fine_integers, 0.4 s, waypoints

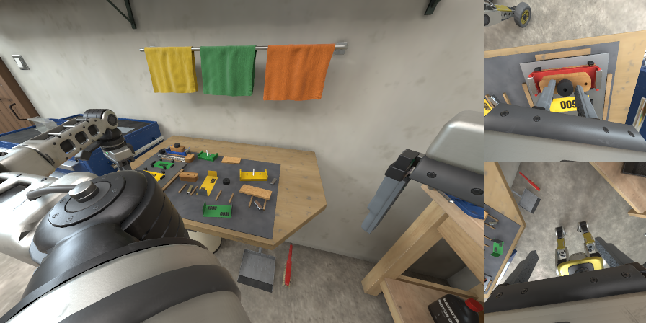R 278 29 282, 0 0 -100, 0 -100 0, 110. L 8 694 75, 0 0 -100, -36 93 0, 38. Base. Head 56 32. Camera 90 74 435, 47 70 -54, 83 -56 0
27811,2880,28167,31411,-7,3,11000,830,69437,7467,5803,-30873,-22,3772,0,0,0,9767,5658

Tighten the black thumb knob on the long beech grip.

27796,2850,28167,31411,-6,3,11000,857,69411,7417,5787,-30875,-21,2272,4,2,-3,9721,5680
